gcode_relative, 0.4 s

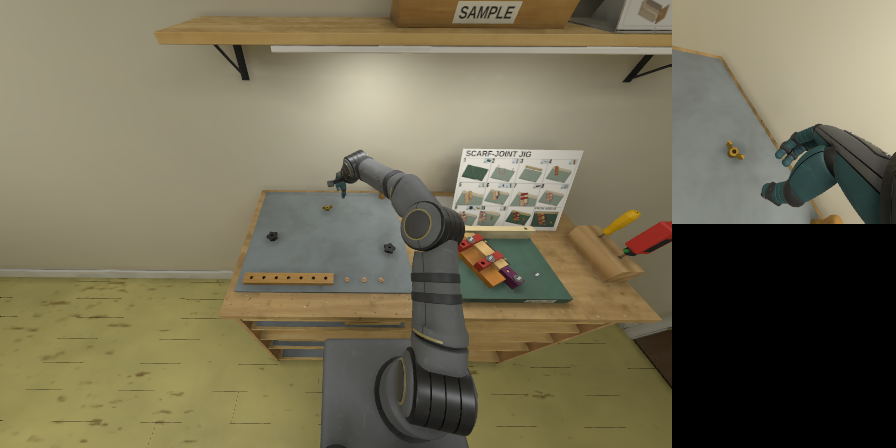R 671 139 988, 0 -1 -100, 97 25 0, 32, tips 13 17 105, 20 61 105, 5 61 105. Base. Head 0 49. Camera 20 162 1544, 66 0 -75, 0 -100 0

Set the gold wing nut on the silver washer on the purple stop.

G91 G1 X-0.2 Y-0.4 Z0.2 A0.0 B0.0 C0.0 S32.3
M100 (base) 24.1 51.1 0.0
